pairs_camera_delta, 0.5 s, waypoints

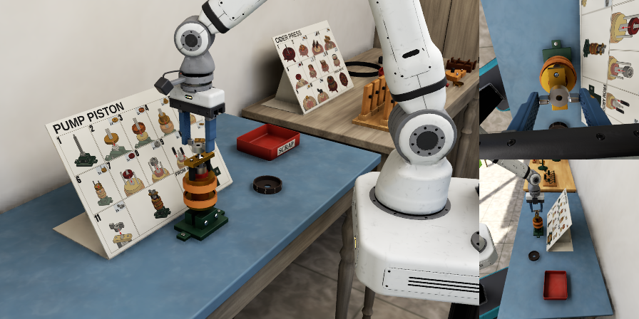R -88 -37 1093, -1 90 43, -81 -26 53, 55. Base. Camera 647, 0 -90 -43

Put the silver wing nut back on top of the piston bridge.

position x=+1 y=+9 z=+4 rotation rx=+0.0 ry=+5.5 rz=+2.5 grip=-11 | base forward=+0 left=+0 turn_left=+0.0
